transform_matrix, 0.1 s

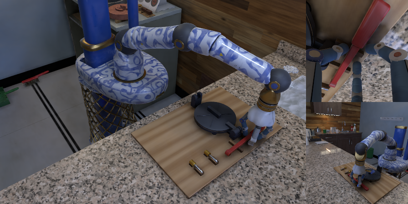R 686 24 878, -3 -5 -100, 98 -18 -2, 35, tips 0 -26 147, 22 13 146, -22 13 146. Base. Camera 842 -675 1583, -51 55 -66, 73 68 1
matrix: 0.181 0.983 -0.026 0.686 0.982 -0.183 -0.047 0.024 -0.051 -0.017 -0.999 0.878; gripper: 0.035; thumb: 0.000 -0.026 0.147; index: 0.022 0.013 0.146; middle: -0.022 0.013 0.146
base: 0.000 0.000 0.000

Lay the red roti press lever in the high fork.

matrix: 0.181 0.983 -0.026 0.686 0.982 -0.182 -0.047 0.024 -0.051 -0.017 -0.999 0.875; gripper: 0.026; thumb: 0.000 -0.020 0.145; index: 0.016 0.009 0.144; middle: -0.015 0.009 0.144
